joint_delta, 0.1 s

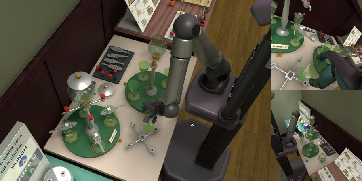R joints -38 36 35 125 110 -62 -23, 281 256 161, 0 0 -100, 86 -52 -1, 55, tips 15 12 124, 24 81 125, 6 82 125, -10 43 56, -22 42 51. Torso joints 712. Base. Camera 53 916 1335, 25 -53 -81, -89 -45 2

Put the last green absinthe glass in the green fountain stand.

R568443480594505546543485t501516498i499493500m500493499r500500500l500500500
